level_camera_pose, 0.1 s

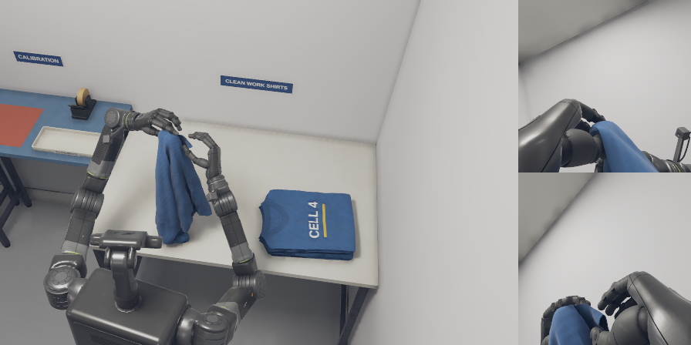R -176 1162 1114, -84 -23 50, 50 -67 54, 24, tips 15 27 124, 21 67 125, 4 67 125, -12 65 122, -27 68 109. L -228 1144 1115, 85 34 -41, -31 94 15, 0, tips 21 -65 114, 21 -85 129, 4 -42 122, -12 -69 122, -28 -72 109. Base. Camera 2444, 3 76 65, 100 -4 0
R456791528416477550550433554024t500500500i500500500m500500500r500500500l500500500 L443786529585534459469594515000t500500500i500500500m500500500r500500500l500500500 B500500500

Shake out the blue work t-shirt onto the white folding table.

R456791528416477550550433554017t500504500i500496500m500496500r500495500l500495500 Lt498495496i500501500m500504498
